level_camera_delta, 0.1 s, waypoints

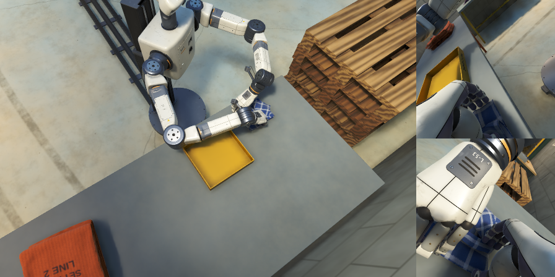R 258 1175 609, -1 100 -1, 82 1 57, 50, tips 15 14 124, 21 79 125, 4 79 126, -12 80 122, -28 82 110. L 193 1181 708, 1 100 1, 82 -1 57, 57, tips 15 -11 124, 21 -83 126, 4 -82 125, -13 -83 121, -28 -85 109. Base. Camera 2006, 2 91 40, 100 -2 0

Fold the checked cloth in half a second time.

R497500498500500500501t500499500i500500500m500501499r500500500l500500500 L497500498500500501499t500500500i500500500m500500500r500500500l501501500 B500500500
